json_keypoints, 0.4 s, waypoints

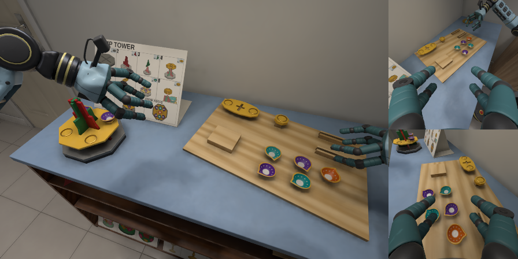R 487 -386 960, 53 63 -58, 77 -64 0, 63, tips 19 -40 131, 19 40 131, -19 40 131, -19 -40 131. L 484 143 1094, 21 -79 -57, -97 -26 0, 63, tips 19 40 131, 19 -40 131, -19 -40 131, -19 40 131. Base. Head 3 45. Camera 134 4 1353, 70 4 -71, 5 -100 0
{"right": {"points": [423.4, -460.8, 1028.9, 454.8, -358.9, 959.8, 518.5, -412.5, 959.9], "thumb": [18.6, -39.8, 131.1], "index": [18.6, 39.6, 131.2], "middle": [-18.6, 40.0, 130.8], "ring": [-18.6, -39.8, 131.2]}, "left": {"points": [457.9, 237.7, 1163.0, 443.5, 131.9, 1094.3, 523.9, 153.5, 1094.6], "thumb": [18.6, 39.8, 131.0], "index": [18.6, -39.7, 131.4], "middle": [-18.6, -40.2, 131.3], "ring": [-18.6, 40.1, 130.9]}, "base": [0.0, 0.0, 0.000], "head": [0.053, 0.786]}

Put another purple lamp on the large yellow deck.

{"right": {"points": [423.4, -461.0, 1028.7, 454.8, -359.1, 959.6, 518.6, -412.8, 959.8], "thumb": [18.6, -39.7, 131.1], "index": [18.6, 39.7, 131.1], "middle": [-18.6, 40.3, 130.8]}, "left": {"points": [444.3, 92.7, 1104.2, 445.9, -14.5, 1035.6, 523.3, 20.0, 1035.9], "thumb": [18.6, 40.1, 131.4], "index": [18.6, -40.0, 131.4], "middle": [-18.6, -40.1, 130.8], "ring": [-18.6, 40.0, 131.0]}}
